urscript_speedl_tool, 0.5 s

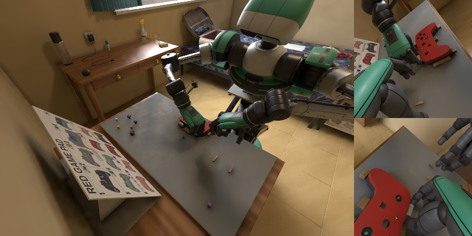R 73 521 486, 0 100 0, 72 0 -70, 12, tips 16 28 124, 16 64 126, 7 45 62, -10 42 56, -22 41 51. L 177 447 396, 0 100 0, 83 0 -55, 78, tips 15 0 124, 24 -93 125, 6 -94 125, -10 -40 66, -21 -39 60. Base. Camera 564, -1 67 74, 100 2 0

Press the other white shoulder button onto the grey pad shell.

speedl(in_tool([0.001, -0.001, 0.011, 0.00, 0.00, 0.00]), a=5) # right
rq_move(255) # right
set_thumb([0.000, 0.000, 0.000]) # right
set_index([0.000, 0.000, 0.000]) # right
set_middle([0.000, 0.000, 0.000]) # right
set_ring([0.000, 0.000, 0.000]) # right
set_little([0.000, 0.000, 0.000]) # right
speedl(in_tool([0.000, 0.000, 0.000, 0.00, 0.00, 0.00]), a=5) # left
rq_move(47) # left
set_thumb([0.000, 0.000, 0.000]) # left
set_index([0.000, 0.000, 0.000]) # left
set_middle([0.000, 0.000, 0.000]) # left
set_ring([0.000, 0.000, 0.000]) # left
set_little([0.000, 0.000, 0.000]) # left
set_base([0.000, 0.000, 0.000])
